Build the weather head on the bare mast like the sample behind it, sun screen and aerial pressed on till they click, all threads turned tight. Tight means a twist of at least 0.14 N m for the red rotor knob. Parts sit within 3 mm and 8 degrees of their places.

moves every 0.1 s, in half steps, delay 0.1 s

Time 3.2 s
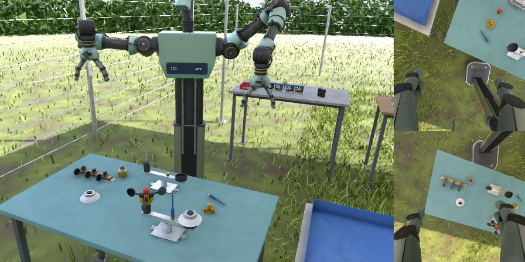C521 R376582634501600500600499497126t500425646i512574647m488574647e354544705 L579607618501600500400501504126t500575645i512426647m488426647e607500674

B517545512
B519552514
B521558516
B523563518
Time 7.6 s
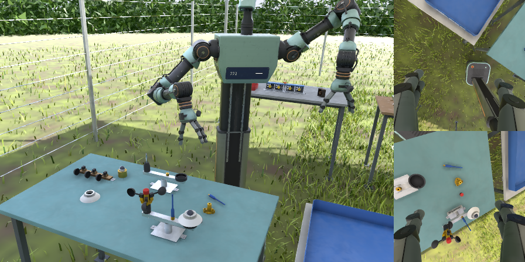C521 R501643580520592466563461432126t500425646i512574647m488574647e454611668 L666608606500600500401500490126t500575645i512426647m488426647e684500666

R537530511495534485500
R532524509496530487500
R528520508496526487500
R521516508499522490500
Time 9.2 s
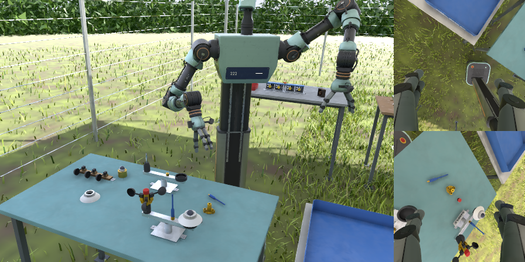C521 R509650583521588458536453419126t500425646i512574647m488574647e469622678 L666608606500600500401500490126t500575645i512426647m488426647e684500665

R501504504502504499500t500501500i500499500m500499500
R504514505504508499500t500510500i500490500m500490500
R508532506509518495500t500512500i500488500m500488500
R511552509515532493500t500511499i500489499m500489499
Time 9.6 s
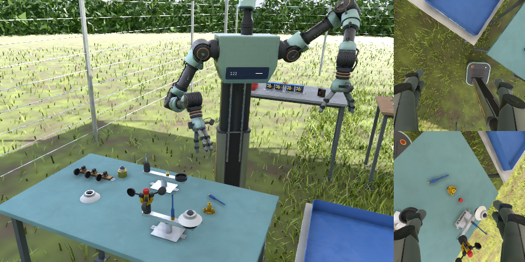C521 R510653583520589459530455416114t500434646i512565647m488565647e474624679 L666608606500600500401500490126t500575645i512426647m488426647e684500666

R518580509524550490500t500508499i500490499m500490499
R525604511534566489500t500506500i500489500m500489500
R531616513539576490500t500506500i500488500m500488500
R535622516540580494500t500506500i500488500m500488500
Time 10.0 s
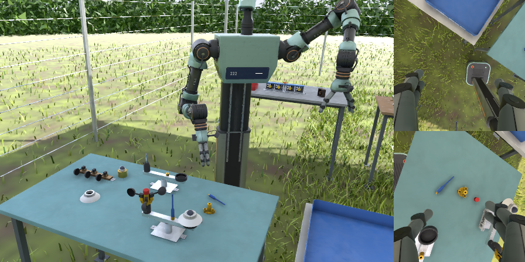C521 R515673585512596473487475404092t500443646i512552647m488552647e496631678 L666608606500600500401500490126t500575645i512426647m488426647e684500665

R536624516539584496500t500507500i500488500m500488500
R533618512535582499500t500508500i500488500m500488500
R525598511527568504500t500509500i500488500m500488500
R518578511519552507500t500509500i500488500m500488500
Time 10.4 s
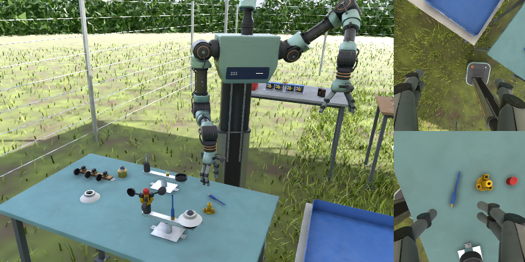C521 R522700588502600496433498426065t500453646i512536647m488535647e511632670 L666608605500600500401500490126t500575645i512426647m488426647e684500666

R511554509512534505500t500509500i500488500m500488500
R506534506505518503500t500509500i500488500m500488500
R503514503t500512500i500495500m500495500
R501502502500502500500t500512500i500495500m500495500
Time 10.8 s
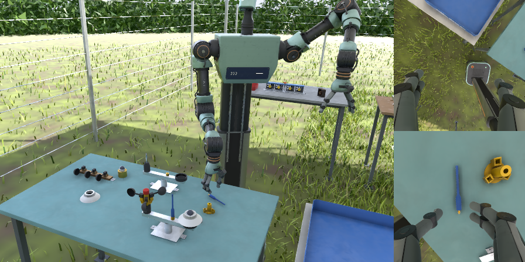C521 R524707589500600500425500434042t500466646i512524647m488524647e514631667 L666608606500600500401500490126t500575645i512426647m488426647e684500666

R498498501t500512500
Rt500503499i500496499m500496499
Rt500514495i500487496m500487496
Rt500503500i500499500m500499500
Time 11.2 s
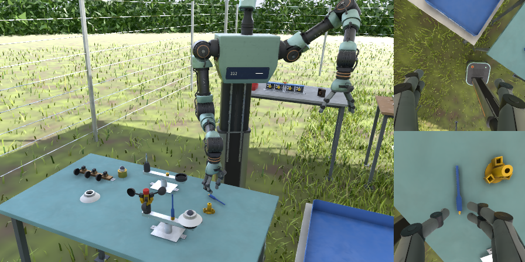C521 R524707589500600500424500435027t500475644i512519645m488519645e514631667 L666608606500600500401500490126t500575645i512426647m488426647e684500666

Rt500512497i500493498m500493498
R496498499t500498502i500506502m500506502
hold
R498500501
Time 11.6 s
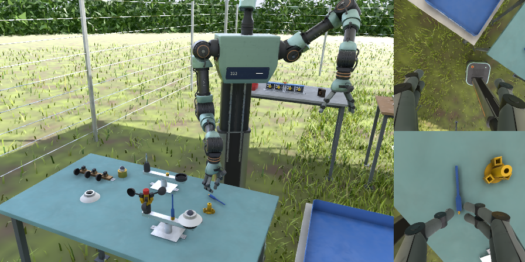C521 R523707589500600500424500435022t500479644i512519646m488519646e514631666 L666608606500600500401500490126t500575645i512426647m488426647e684500666

hold
hold
R499506503
R499514503
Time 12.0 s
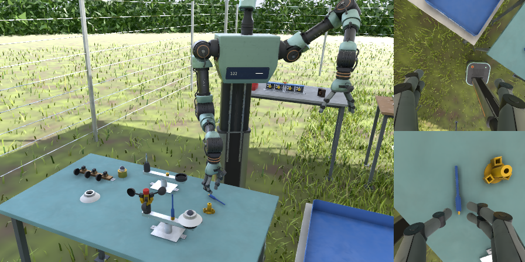C521 R524707589500600500424500435027t500478645i512521647m488521647e514631666 L666608606500600500401500490126t500575645i512426647m488426647e684500666

R498526501
R498532501
R499536503
R501530502t500503500i500496500m500496500
